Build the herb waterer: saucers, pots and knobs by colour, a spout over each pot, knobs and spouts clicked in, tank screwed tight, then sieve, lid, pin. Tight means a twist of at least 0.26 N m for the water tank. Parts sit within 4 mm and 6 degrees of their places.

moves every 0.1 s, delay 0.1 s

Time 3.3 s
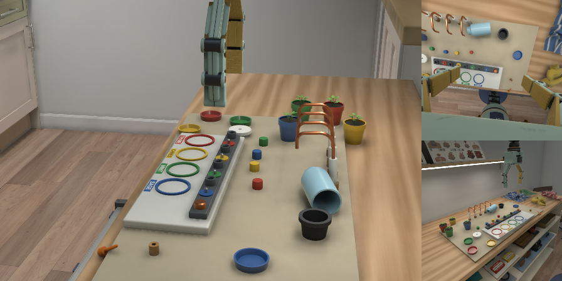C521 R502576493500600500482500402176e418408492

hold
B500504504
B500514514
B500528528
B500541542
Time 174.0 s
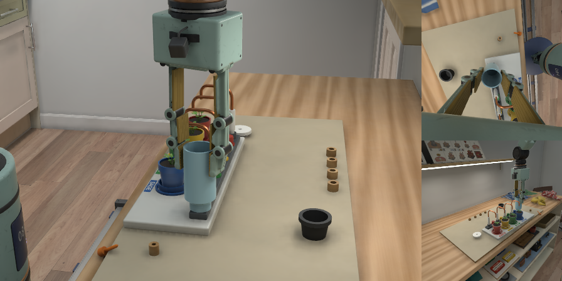C521 R491604487500600500421500562053e415436521

R500500502501543501500
R500500501501543501500
R501500501501543501500
R501499501501543501500
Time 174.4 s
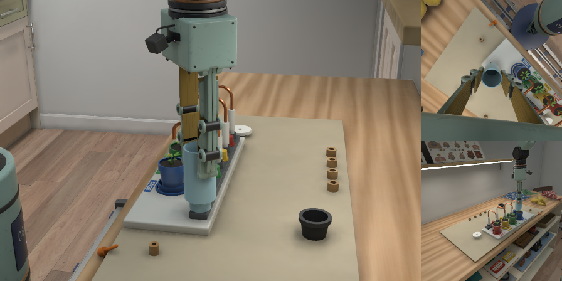C521 R491604487499600500472500596053e415436521

R501499501501541500500
R501499501501532500500
R500499501501523500500
R500500500500492500500
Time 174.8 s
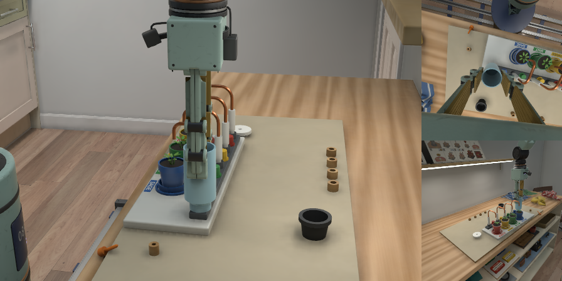C521 R491604487499600500513500599055e415436521

hold
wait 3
R499500500500499500512
R499500500500497500500
R499500500500490500500
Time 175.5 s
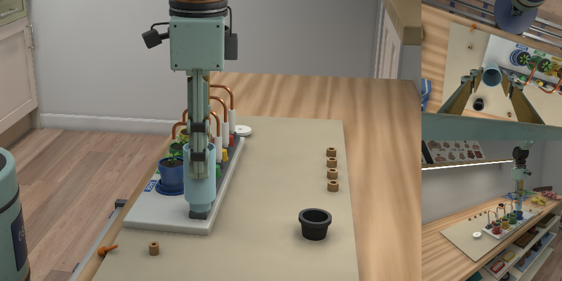C521 R491604487499600501503499600054e415436521

R500500500500482500500
R500500500500472500500
R500500500500464500500
R500500500500459500500
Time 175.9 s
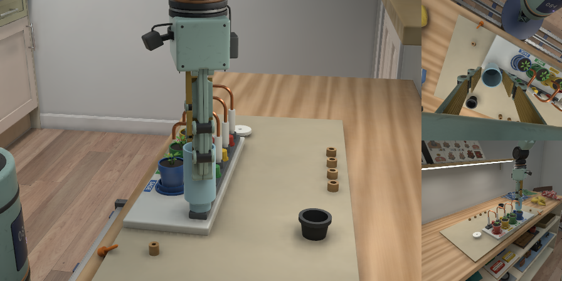C521 R491604487499600500472499596066e415436521

R501500500500459500500
R500500500500459500500
R500500500500459500500
R500500500501459500500
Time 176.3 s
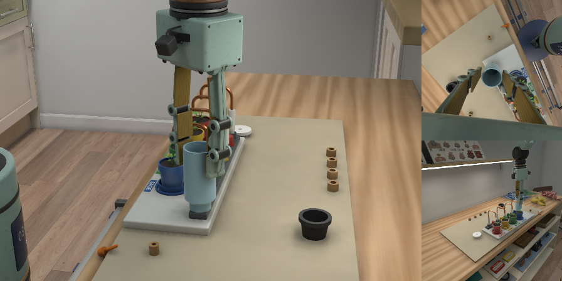C521 R491604487499600500423499564066e415436521

R500500500501459500500
R500500499500459500500
R500500500500458500500
R500500500500459500500
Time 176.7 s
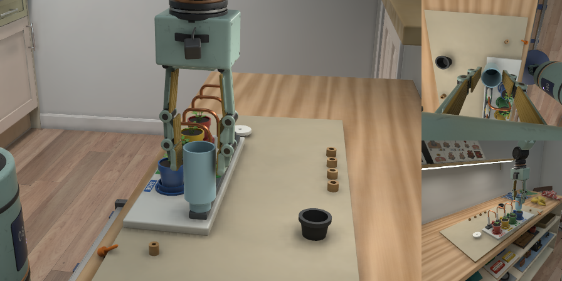C521 R491604487499600500401499516066e415436521

R500500500501460500500
R500500500500469500500
R500500500500479500500
R500500500500490500500
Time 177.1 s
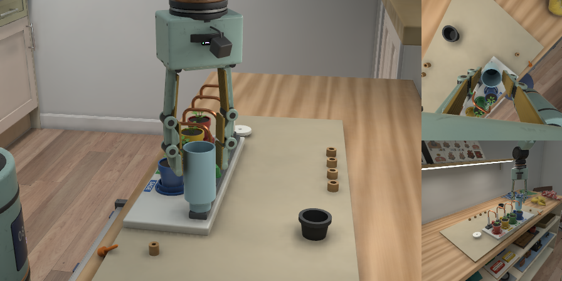C521 R491604487499600500409499459066e415436521

hold
R500500500500500500500
R500500500500500500484
R500500500
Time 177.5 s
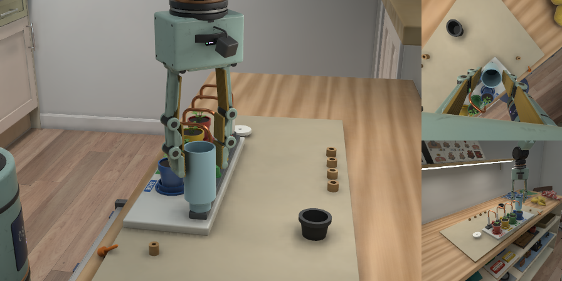C521 R491604487499600500411499454066e415436521

hold
hold
hold
hold
R499500500500508500500
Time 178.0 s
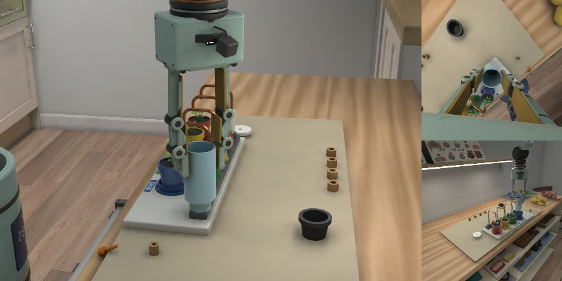C521 R491604487499600500411499454054e415436521

R499501500500517500500
R499501500500528500500
R499501500500536500500
R500501500500541500500
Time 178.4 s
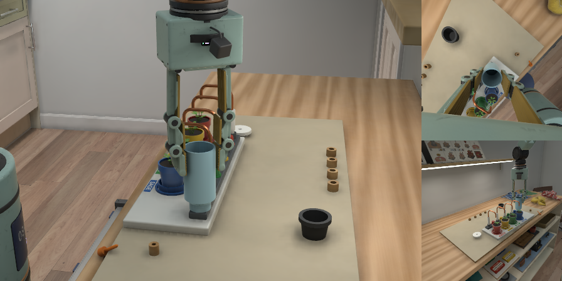C521 R491604487499600500402499478055e415436521

R501500500500487500500
hold
R501500500
hold
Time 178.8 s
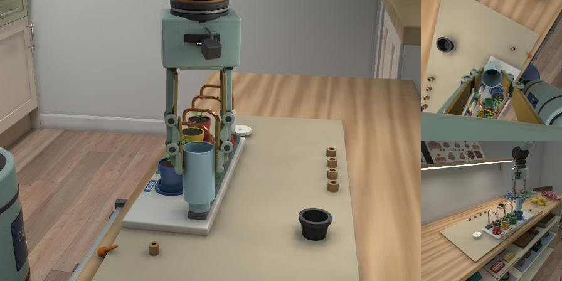C521 R491604487498600500402498480054e416436520

hold
R501500500500508499500
R501500500500516499500
R501500500500521499500
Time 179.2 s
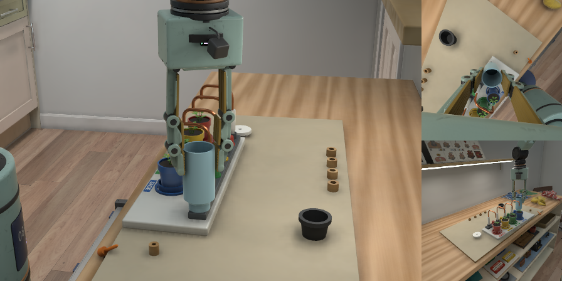C521 R491604487498600500402498480054e416436520

R501500500500521499500
R501500500500520499500
R501500500500518499500
R501500501500512499500
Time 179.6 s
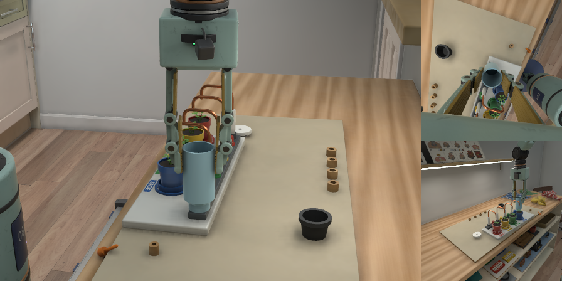C521 R491604487498600501400498507054e416436520

hold
hold
R500500500500500500500
hold
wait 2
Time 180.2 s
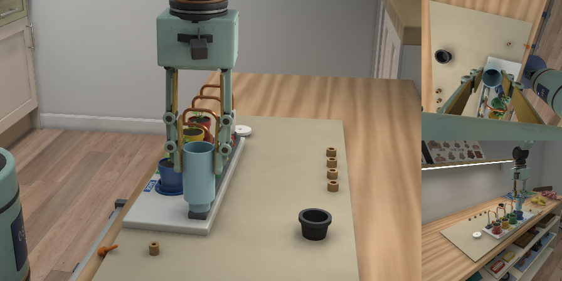C521 R491604487499600500401499512054e415436520

R500500500500500500512
hold
hold
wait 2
R500492500500503500500
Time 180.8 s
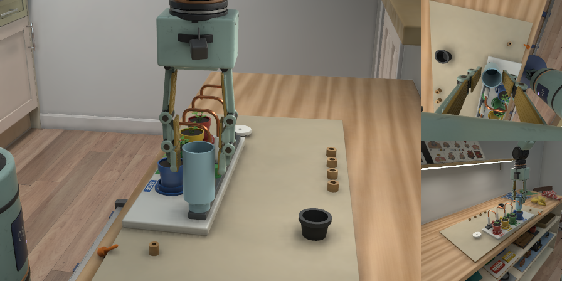C521 R491604487499600500401499512066e415436520

R501482501
R500468501498498499500
R501460500496492499500
R505463499495489499500
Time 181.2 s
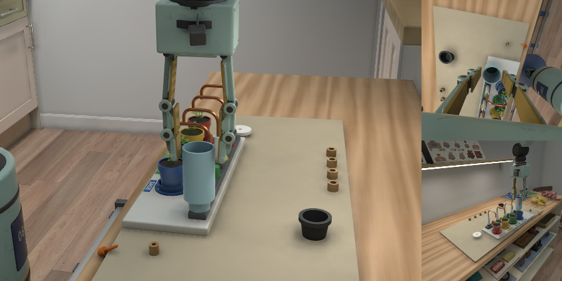C521 R491597487499600499401500513066e410434523

R513475497495487499500
R527493494495486499500
R538506492495486499500
R549515490494485499500
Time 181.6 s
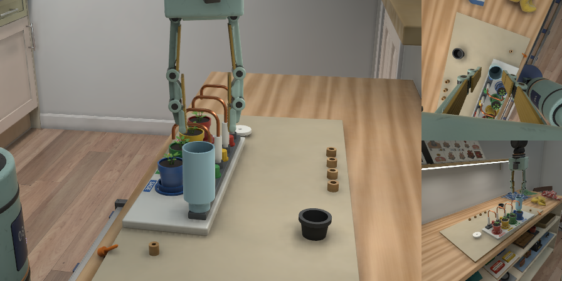C521 R496586486502600492400502495066e405432527

R553517490493484498500
R555517490493484497500
R556519490493484497500
R553523490493484496500
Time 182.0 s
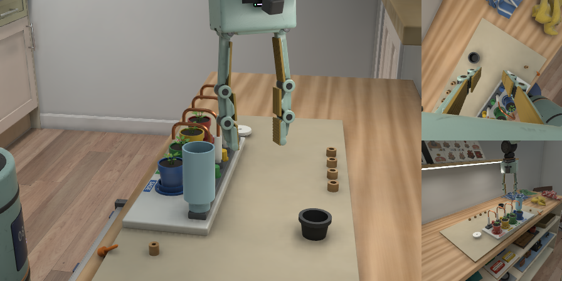C521 R520593481506599484404501471066e427440523

R549528490493485496500
R536535493495489496500
R522540496497493497500
R509533498498497497500
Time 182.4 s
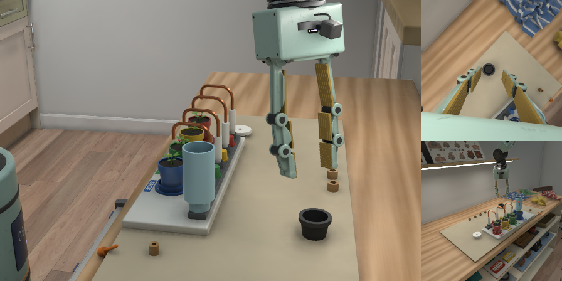C521 R537603478510597479411500455066e440446521

R503522500
R499511501
R500505500
hold
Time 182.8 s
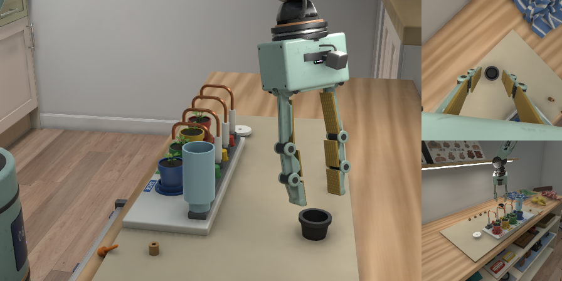C521 R539614478513597478412501453066e446450520

hold
R499510500
R499519500
R499522499
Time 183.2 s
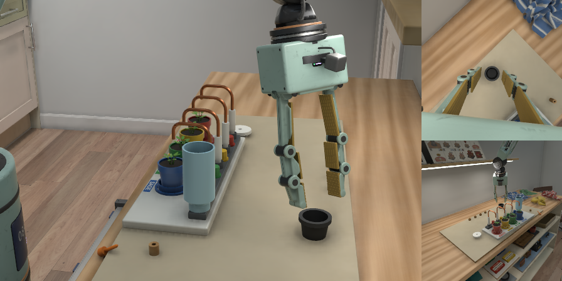C521 R539616478513597478412501453066e448452519

R499515499499499500481
R500508500
R500505500
hold
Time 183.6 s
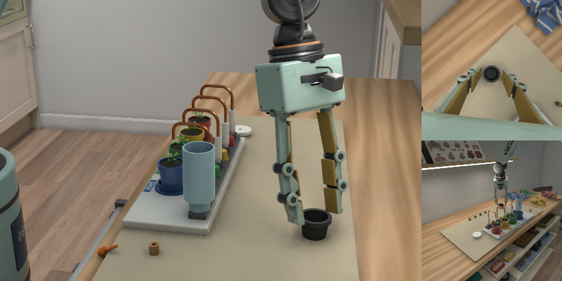C521 R539622477513596477412501452055e451453519

hold
hold
R500500500500500501493
R500500500500500501504
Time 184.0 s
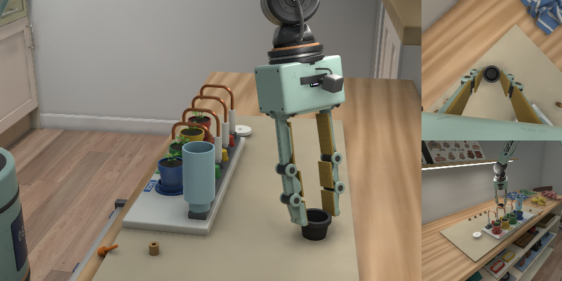C521 R539622477513596477412501452053e451453518

hold
hold
R500492500
R498482501
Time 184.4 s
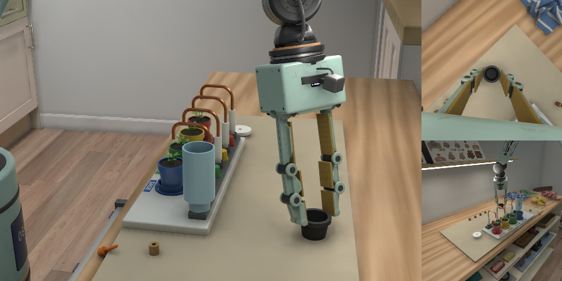C521 R539621477513596477412500452053e450453519

R490469502
R483461504
R474457506
R468460507
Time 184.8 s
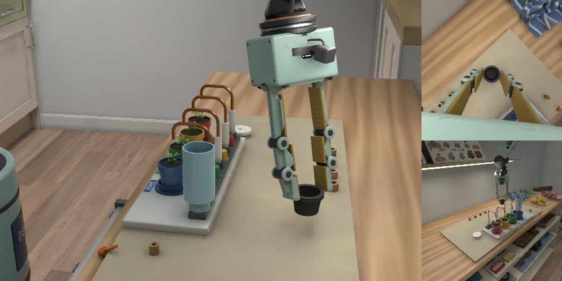C521 R534609479514596477412501452053e442448521

R464462508501501501500
R462463508
R460465509
R458470509
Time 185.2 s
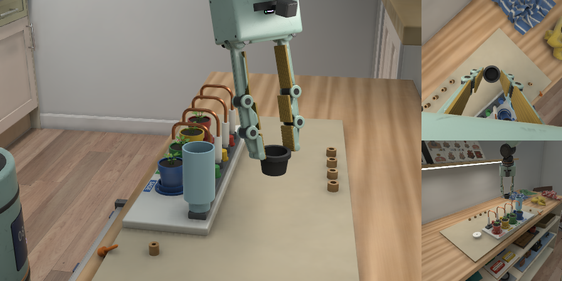C521 R517591482514596477412502452053e416435528

R455473510
R454478510
R456483509
R462488508
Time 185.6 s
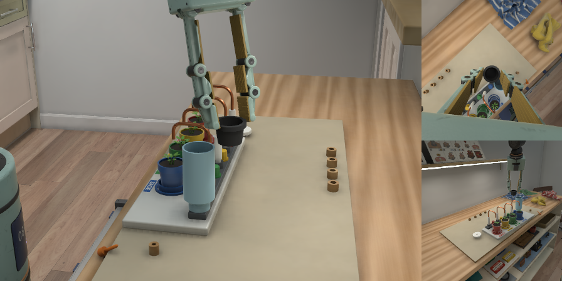C521 R499581487515596477412502452053e396429533

R473496506
R483504504
R492511501
R497511500
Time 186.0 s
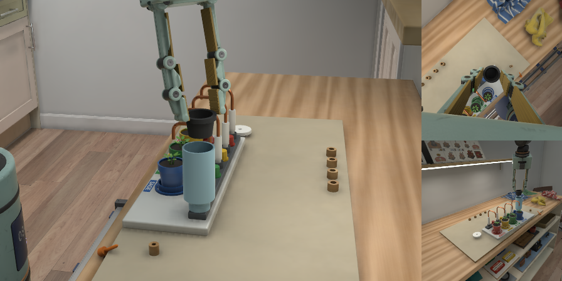C521 R490581488513597477412501452053e389428535

R500507500
R500504500
hold
hold
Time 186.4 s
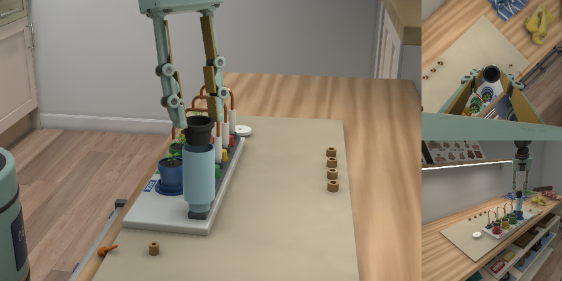C521 R490584488513597478412501452053e391428535

hold
R500506500
R500513499
R500518499
R500518500
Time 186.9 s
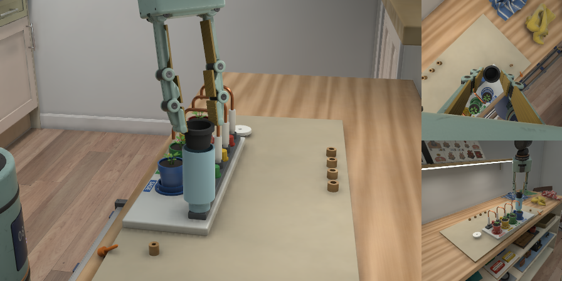C521 R490588488512597478412500452053e395429534

R500514500
R500511500
R500506500
hold
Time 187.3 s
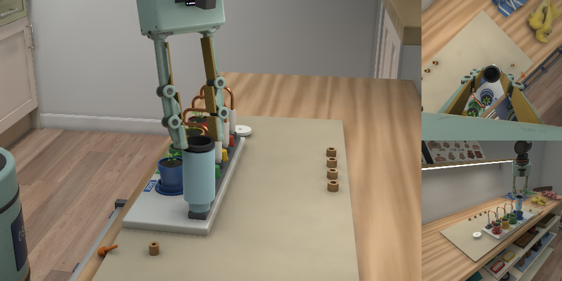C521 R490593488513597478412500452053e398430533

R500500500
hold
R500500500500500500510
hold
hold
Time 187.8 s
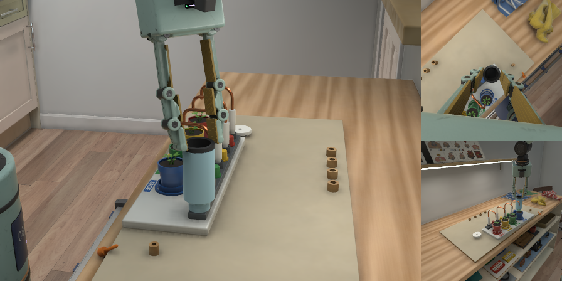C521 R490593488513597478412501452054e398430532

hold
R500499500
R500491502
R501482505500500500503
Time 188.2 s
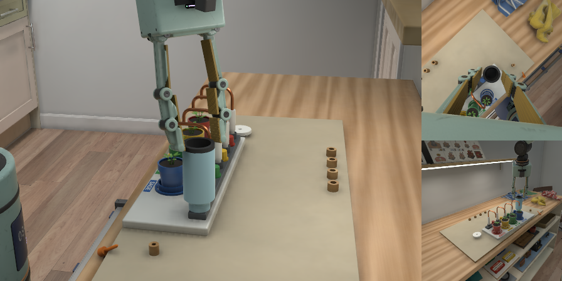C521 R490593488513597478412500452064e397430533

R503479515501499500500
R506483526501498501500
R509490539502498502500
R511497550503498503500
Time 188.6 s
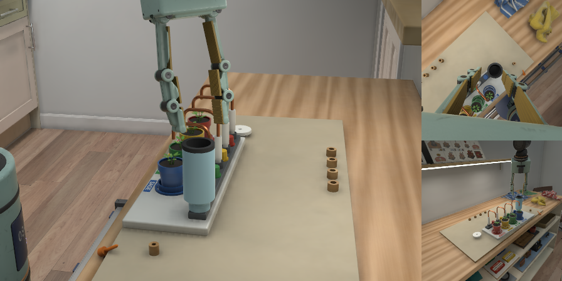C521 R492585496513597478413500451067e392429537

R512503555505497503500
R512503556505497502500
R512502556506497502500
R513503557506497502500
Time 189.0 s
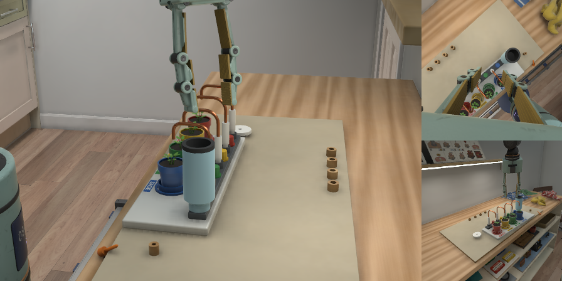C521 R497585518510598482414499448067e397429541

R512503556506497503500
R512503557506497502500
R512503557506497502500
R512503556507497502500
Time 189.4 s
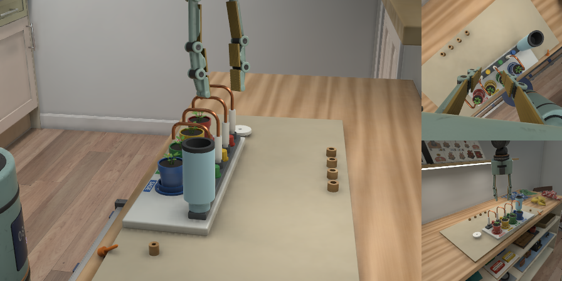C521 R502586541507599486416498445067e403431547

R513503556507497503500
R513502556506497503500
R512502557506497502500
R512503556506497502500
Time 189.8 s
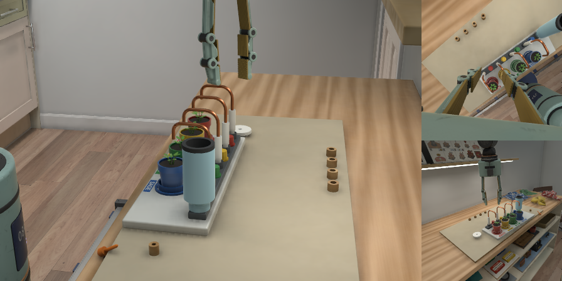C521 R506586562504600491418498442067e409433552

R512505555506497502500
R512510553506497502500
R510520543506498502500
R508532532505498501500
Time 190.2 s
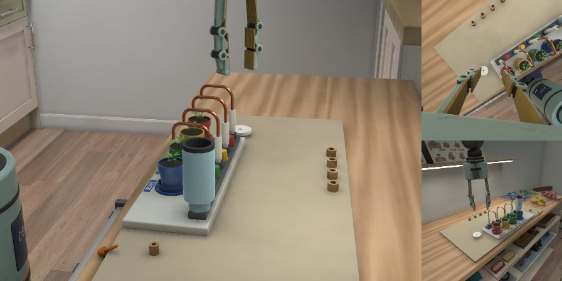C521 R511588584501600496421498439067e418436560

R505546517
R501553508
R500552501
R500545499
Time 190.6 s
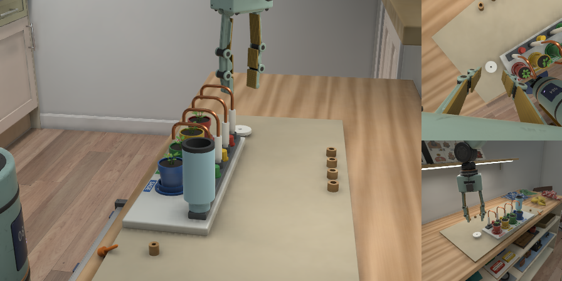C521 R513608593499600499422499437067e433443567

R499531499
R500519499
R499508500
R500504500
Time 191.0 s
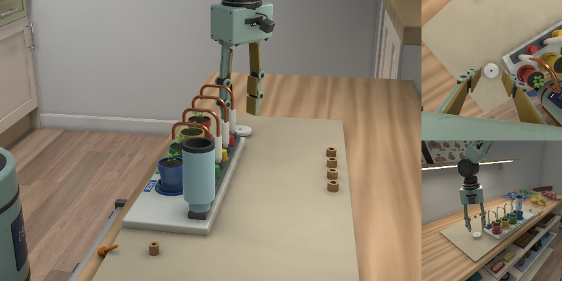C521 R513620593500600500422500437067e439447568

hold
hold
R500500500
hold
R500502500
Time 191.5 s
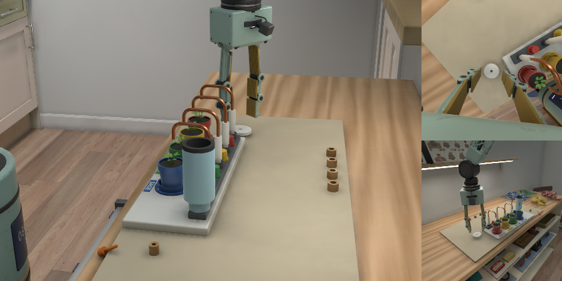C521 R513620593500600500422500437067e439447568

R500509500
R501516500
R501518500
R500514500500500500477
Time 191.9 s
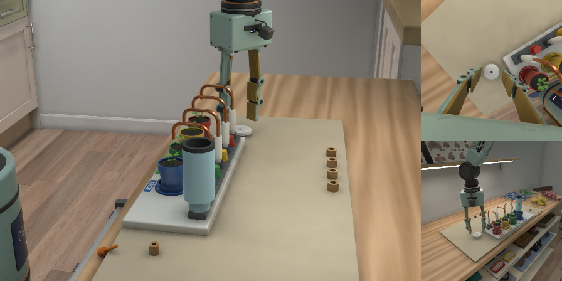C521 R513625593500600500422500437067e443449570

R500507500
R500503500
R500501500
hold
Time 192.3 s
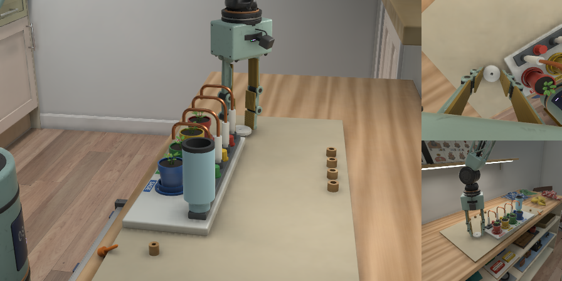C521 R513627593500600500422500437053e444450570

hold
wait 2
R500491500
R500480500
R500463500
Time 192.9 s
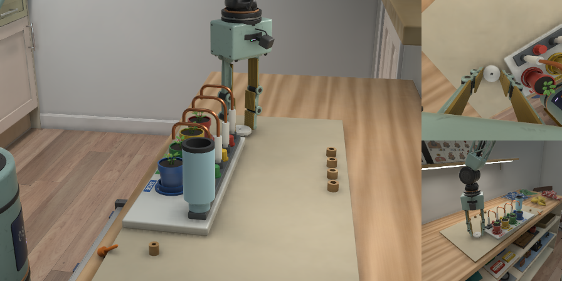C521 R513625593500600500422500437053e441448569

R500452500
R499445500
R500444500
R499446496
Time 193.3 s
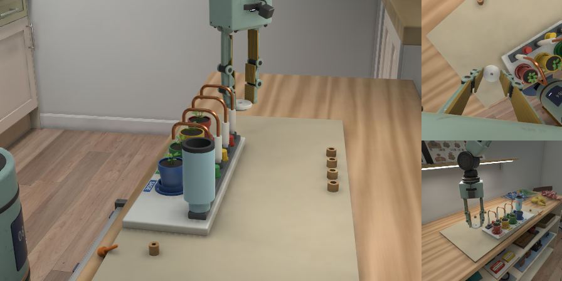C521 R513605593501600500422501437053e427440565

R498450489
R495462476
R493475463
R490488451
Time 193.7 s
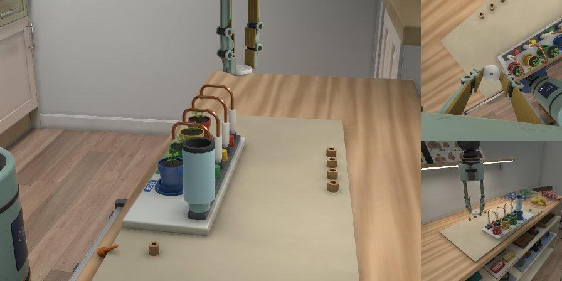C521 R512587587501600500422501437053e416435558

R489495445
R489499444
R488499444
R488499444
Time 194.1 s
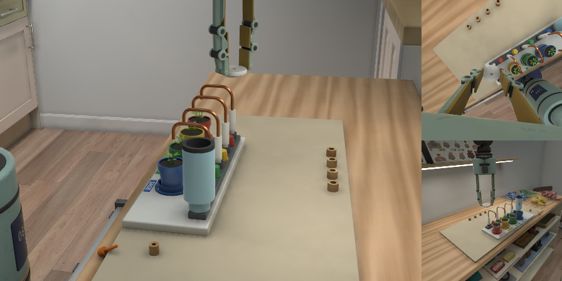C521 R507584565501600502422502437053e409432548

R488499443
R489499443
R488499444
R488499444
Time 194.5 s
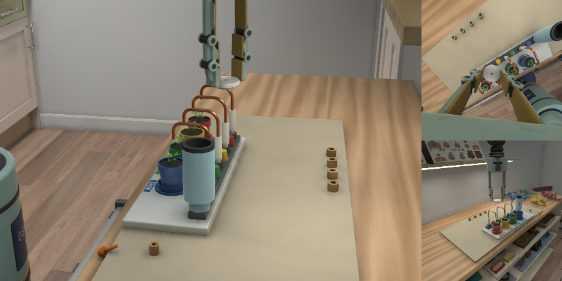C521 R502584541501600502422502437053e404431541

R488499444
R489499443
R488499443
R488499443
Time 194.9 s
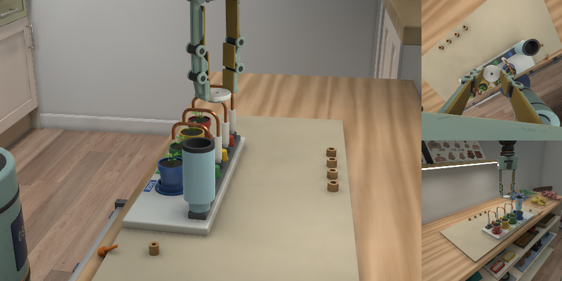C521 R498583521501600503422502437053e402431536

R488500444
R489500447
R490501451
R493504462
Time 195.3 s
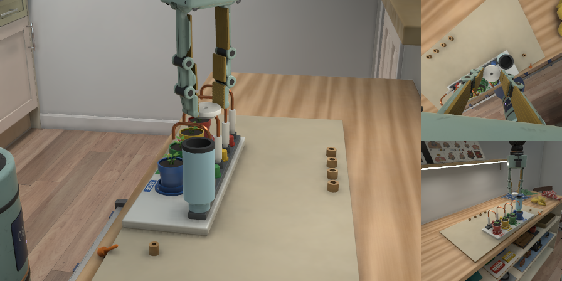C521 R493582496501600503422502437053e401431528

R495509474
R498512487
R499512496
R501509500
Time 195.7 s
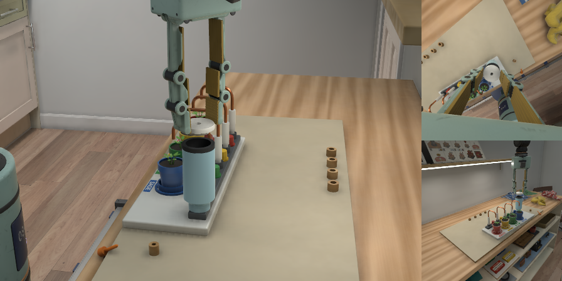C521 R491586487500600501422501437053e404432525

R500505500
hold
hold
hold
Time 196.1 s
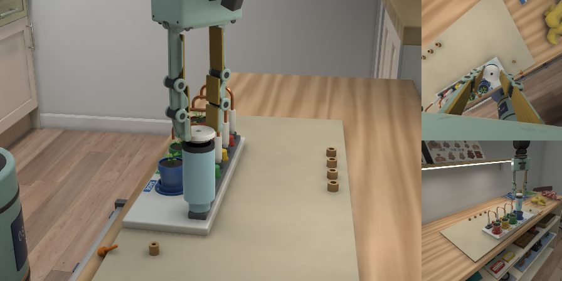C521 R491588487500600500422500437053e404432525

R500504500
R500508500
R500510500
R499508500
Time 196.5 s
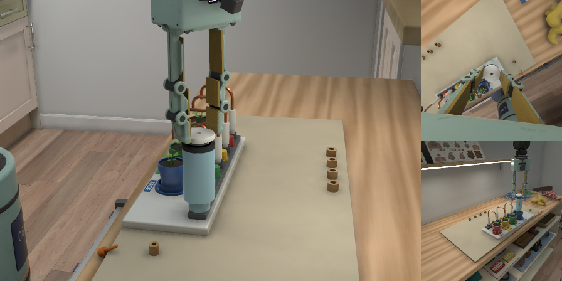C521 R491589487500600500422500437053e405432525

R500504500
hold
hold
R500501500500500499510
